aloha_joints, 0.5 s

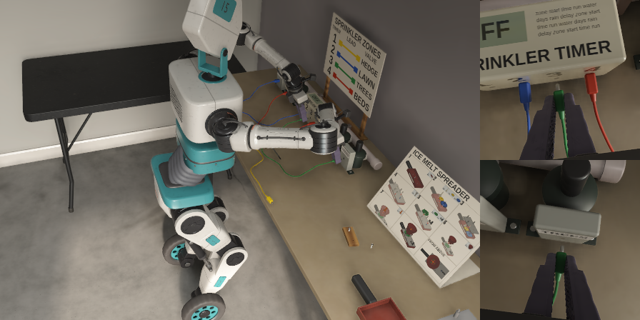R joints 105 38 -114 103 -101 65 -112, 542 -175 871, 34 0 -94, 0 -100 0, 13. L joints 102 32 -109 101 -103 68 -107, 542 133 872, 35 0 -94, 0 -100 0, 13. Torso joints 315. Base. Camera -384 -1436 2070, 29 72 -63, 94 -34 4
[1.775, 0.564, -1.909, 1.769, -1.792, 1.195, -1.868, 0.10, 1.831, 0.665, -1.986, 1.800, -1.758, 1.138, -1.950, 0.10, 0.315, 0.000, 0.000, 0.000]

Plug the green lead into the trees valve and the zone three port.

[1.771, 0.553, -1.904, 1.735, -1.782, 1.193, -1.891, 0.05, 1.824, 0.645, -1.980, 1.759, -1.747, 1.136, -1.971, 0.05, 0.315, 0.000, 0.000, 0.000]
